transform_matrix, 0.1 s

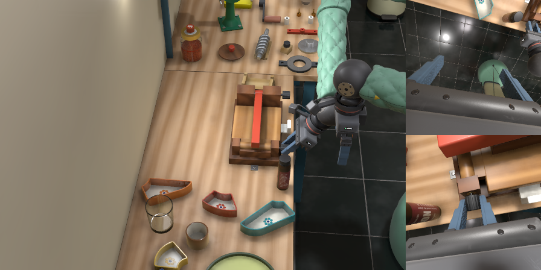R 770 260 58, 59 0 -81, 0 -100 0, 25. L 650 511 356, 0 0 -100, 0 -100 0, 110. Base. Camera 841 1535 1420, 10 -69 -72, -99 -11 -4
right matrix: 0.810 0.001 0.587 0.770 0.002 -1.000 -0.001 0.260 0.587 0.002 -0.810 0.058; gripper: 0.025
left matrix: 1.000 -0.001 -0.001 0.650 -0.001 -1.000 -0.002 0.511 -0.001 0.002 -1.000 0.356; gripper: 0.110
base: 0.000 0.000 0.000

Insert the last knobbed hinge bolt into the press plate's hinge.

right matrix: 0.809 0.001 0.588 0.774 0.002 -1.000 -0.001 0.259 0.588 0.002 -0.809 0.057; gripper: 0.043
left matrix: 1.000 -0.001 -0.002 0.651 -0.001 -1.000 -0.003 0.511 -0.002 0.003 -1.000 0.356
